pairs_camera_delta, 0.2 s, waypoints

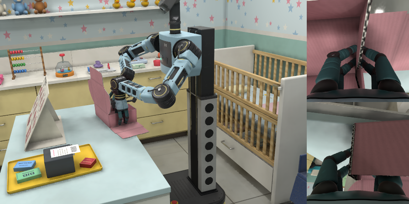R -261 22 1898, -48 87 10, 40 32 -85, 6, tips 19 -10 127, 19 12 126, -19 14 129, -19 -9 128. L -170 109 1703, 5 95 32, 40 27 -87, 0, tips 18 5 130, 19 -7 130, -19 -6 130, -19 6 130. Base. Camera 1481, -5 -94 -32

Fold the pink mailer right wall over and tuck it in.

R: position x=-4 y=+1 z=-3 rotation rx=-0.4 ry=-0.5 rz=+0.1 grip=-2 thumb thumb_x=+0 thumb_y=+0 thumb_z=-1 index index_x=+0 index_y=-1 index_z=-1 middle middle_x=+0 middle_y=-1 middle_z=-1 ring ring_x=+0 ring_y=+1 ring_z=-1 | L: position x=+2 y=+13 z=+7 rotation rx=+0.1 ry=+0.8 rz=+0.1 thumb thumb_x=+0 thumb_y=-28 thumb_z=-19 index index_x=+0 index_y=+39 index_z=-32 middle middle_x=+0 middle_y=+37 middle_z=-31 ring ring_x=+0 ring_y=-40 ring_z=-34 | base forward=+0 left=+0 turn_left=+0.0
